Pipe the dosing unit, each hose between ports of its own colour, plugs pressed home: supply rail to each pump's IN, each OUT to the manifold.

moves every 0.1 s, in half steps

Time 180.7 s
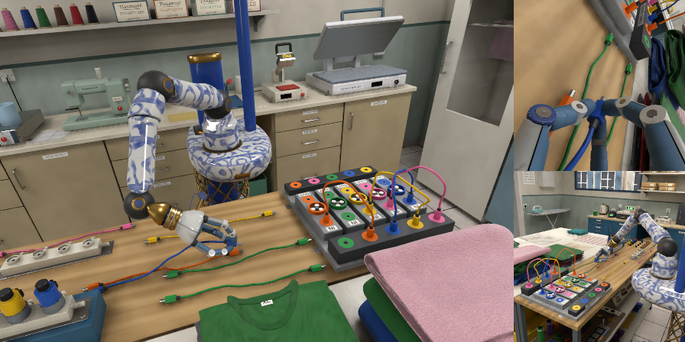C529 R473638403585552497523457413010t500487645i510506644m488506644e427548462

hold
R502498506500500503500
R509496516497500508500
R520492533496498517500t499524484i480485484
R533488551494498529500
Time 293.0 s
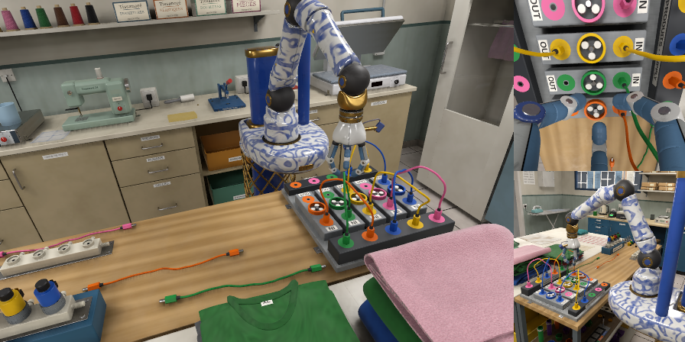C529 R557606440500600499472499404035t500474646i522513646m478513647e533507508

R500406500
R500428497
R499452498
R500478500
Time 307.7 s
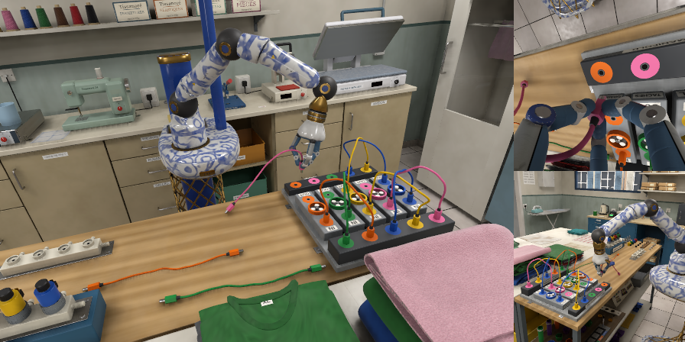C529 R533621475472595484586517451010t500486645i510506643m488506644e478529509

R564514540500498500500t499524485i482486486
R550528530t499524485
R530540519t499524485
R515544511t499524484
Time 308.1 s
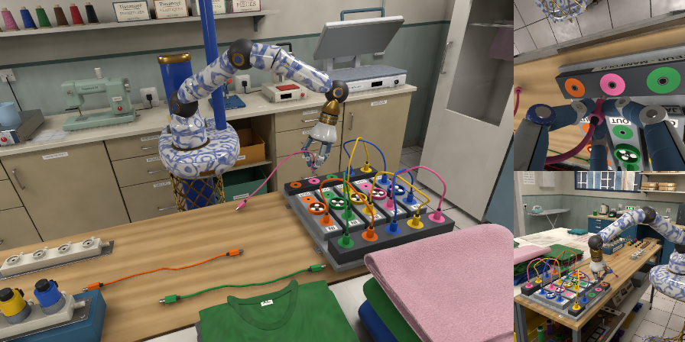C529 R542627481472594484586518452010t500486645i510506643m488506644e487537511

R505536503t499524484
R503522500t499524484
R500510500t499524484
Rt499524484
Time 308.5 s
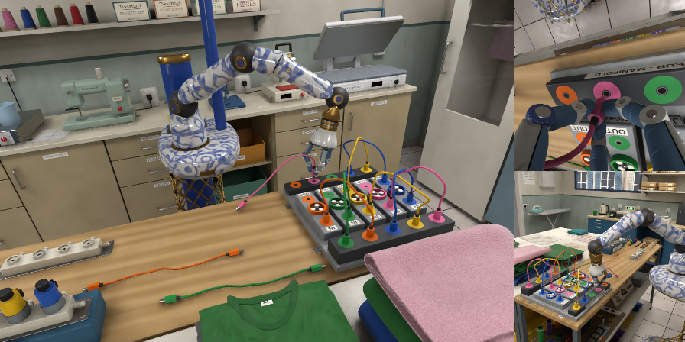C529 R543631481472595484586517452010t500486645i510506643m488506644e488540511

Rt499525484
Rt499525484i483486486
Rt499525484
R500502500t498525484
R499504498t498525484m524479479
R500510497502500499500t498525484
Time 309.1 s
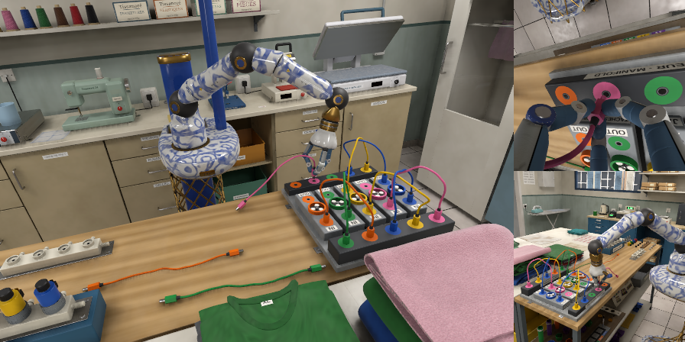C529 R543632481472595484586517452010t500486645i510506643m488506644e488540511

R500512497t498525484i483486487
R500512500t498525484
R500510500t498525484
R500508500t498525484
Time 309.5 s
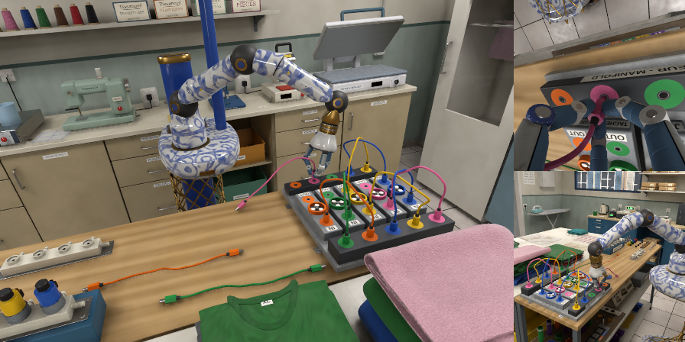C529 R543634481472595484586517452010t500486645i510505644m488506644e489541510

R500506500t498525484
Rt498527482i482486485m526478476
Rt498529479i478484481m529477472
Rt498532476i474482477m532476467
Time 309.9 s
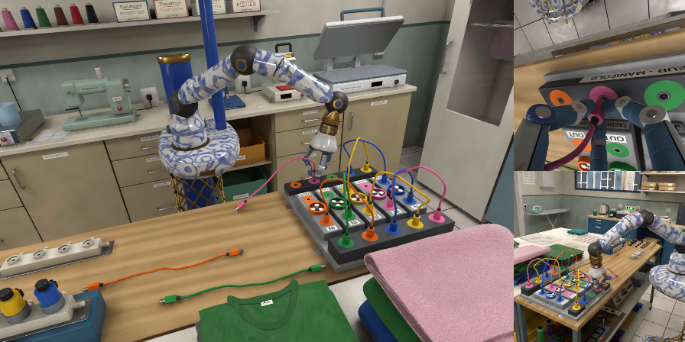C529 R543635481473595484586517452010t500486645i510505643m488506644e489541510

Rt498533474i473481475m534475465
Rt498533474
R499502498t498531477
Rt498530478
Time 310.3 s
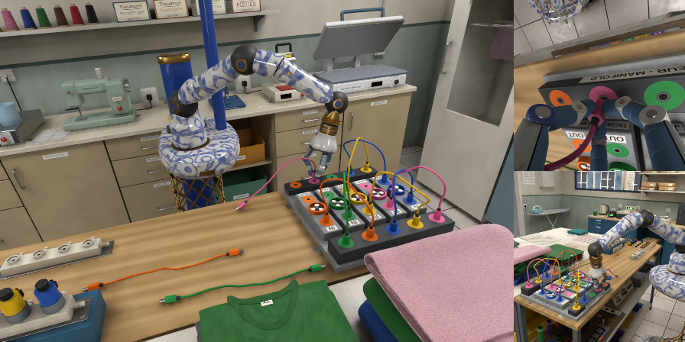C529 R543635481473595484586517452009t500487644i510505643m489506644e489541510

Rt498530478
Rt498531477
Rt498531477
R499504498t498531477
R499508498t498531478
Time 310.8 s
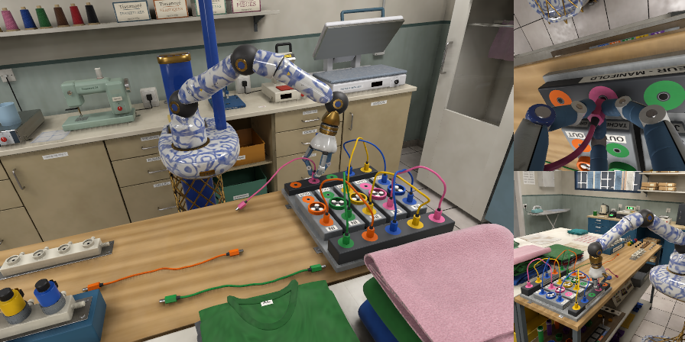C529 R543635481473595484586517452009t500487644i510505643m489506644e489541510

R499514498t498531478m533475465
R499520498t498531478i474481476
R497522500t498531478
R497524500t498531477
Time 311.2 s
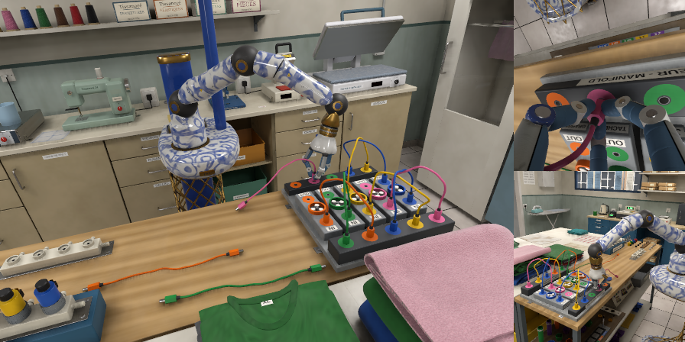C529 R543637481473595484586516452009t500486644i510505643m488505643e490542510

R499530498t498531477
R499528498t500530478i467482468m536481467
R497528500
hold
